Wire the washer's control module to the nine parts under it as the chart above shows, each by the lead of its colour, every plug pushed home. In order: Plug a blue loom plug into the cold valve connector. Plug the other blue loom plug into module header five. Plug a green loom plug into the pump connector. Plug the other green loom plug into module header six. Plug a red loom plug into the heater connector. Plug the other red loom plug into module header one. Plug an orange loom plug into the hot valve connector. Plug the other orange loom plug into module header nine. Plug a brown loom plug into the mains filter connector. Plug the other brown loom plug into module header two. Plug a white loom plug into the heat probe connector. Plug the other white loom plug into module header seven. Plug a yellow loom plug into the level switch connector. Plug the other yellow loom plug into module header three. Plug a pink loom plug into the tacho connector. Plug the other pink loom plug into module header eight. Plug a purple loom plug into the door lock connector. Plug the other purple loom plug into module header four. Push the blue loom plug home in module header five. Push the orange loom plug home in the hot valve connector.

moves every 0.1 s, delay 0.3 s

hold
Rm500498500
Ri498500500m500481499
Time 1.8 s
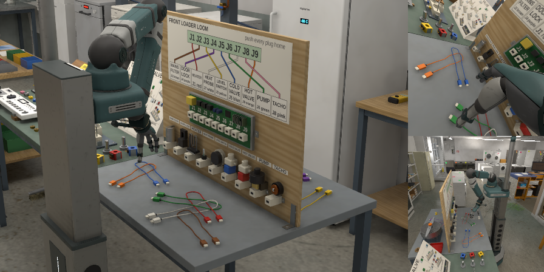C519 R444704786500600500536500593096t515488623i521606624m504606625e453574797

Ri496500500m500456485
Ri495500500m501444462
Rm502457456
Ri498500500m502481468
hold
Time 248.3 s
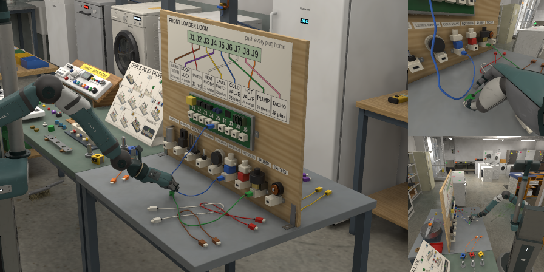C519 R466736781532574559588500452018t515524624i515570625m507543574e368631748

R472477482498500500500
R475479484499501500500
R480483488499501500500
R489491493
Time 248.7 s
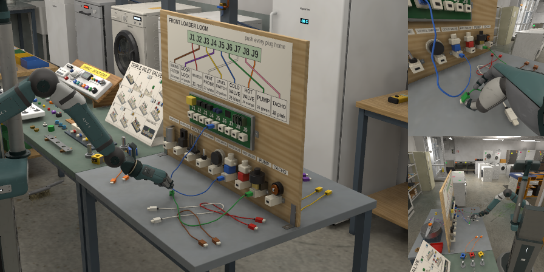C519 R461732777533575558588499452018t515524624i515570625m507543574e364624746

hold
R500500501
hold
hold
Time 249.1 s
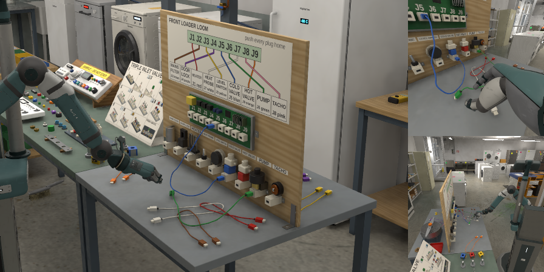C519 R452724771534576556587498451018t515524624i515570625m507543574e357615743

hold
R500487500
R501474498499500501500
R503462490497500502500
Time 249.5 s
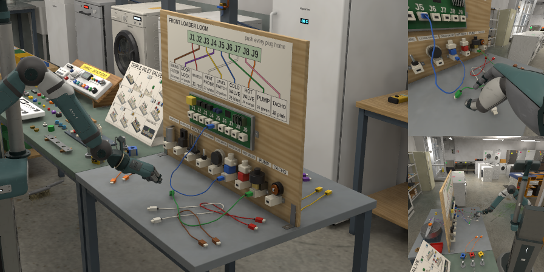C519 R451724771533576556587498451018t515524624i515570625m507543574e357615743

R506457481494500504500
R511461469491500508500
R514469458489500511500
R514473452489499513500
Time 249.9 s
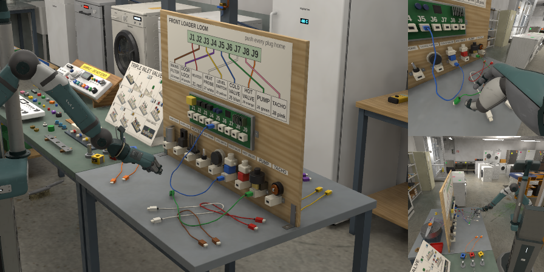C519 R452714769532577555587498451018t515524624i515570625m507543574e352609742

R513475450489498514500
R511476450490497513500
R509478452491497513500
R506483461494498511500
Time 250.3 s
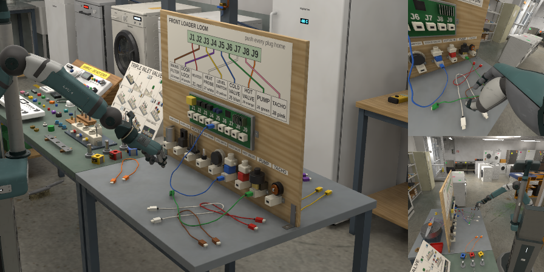C519 R457698750517590541587506452018t515524624i515570625m507543574e347604735

R504488472496498508500
R502494484
R500498493
R499499498500500500500
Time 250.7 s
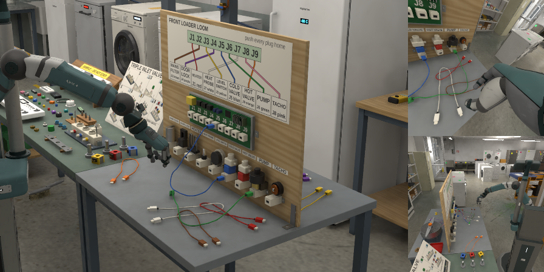C519 R460690731499595532587516454018t515524624i515570625m507543574e349606729

hold
R500500500 B501500501
B506500507
B516500519
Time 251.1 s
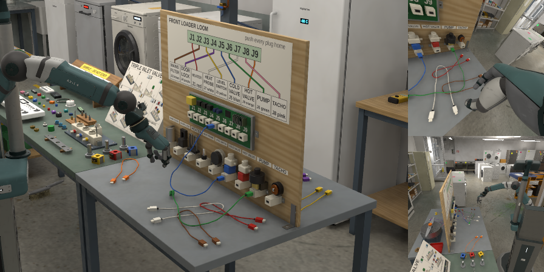C519 R460689729497595530587518455018t515524624i515570625m507543574e350607728

R500500500 B529501532
B540501540
R501500499 B549501548
B555502557
